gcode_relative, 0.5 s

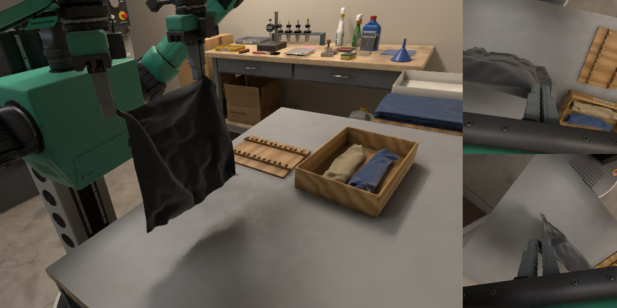R 420 -180 358, 0 -1 -100, -73 69 0, 8. L 437 57 359, 0 0 -100, 11 99 0, 2. Base. Camera 830 -488 514, -45 76 -48, 87 48 -6

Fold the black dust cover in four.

T1 G91 G1 X-0.1 Y-6.1 Z0.1 A0.1 B0.1 C-1.0 S5.1
T2 G91 G1 X0.0 Y0.0 Z0.0 A0.0 B0.0 C0.0 S0.8
